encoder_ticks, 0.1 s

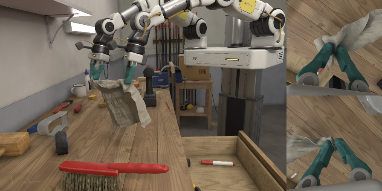R joints 2 58 -1 57 1 44 -15, 675 -210 1113, 34 -2 -94, 19 -98 9, 2. L joints -20 62 2 50 -3 49 -2, 642 -40 1113, 30 -10 -95, -40 -92 -2, 2. Torso joints 836. Camera 1056 519 1238, -63 -73 -25, -75 66 -5
2076,2709,2040,2699,2056,2554,1878,2,1821,2750,2069,2621,2017,2610,2029,2,836

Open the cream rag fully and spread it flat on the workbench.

2067,2724,2059,2653,2004,2512,1744,2,1838,2750,2068,2593,2014,2601,2008,0,836
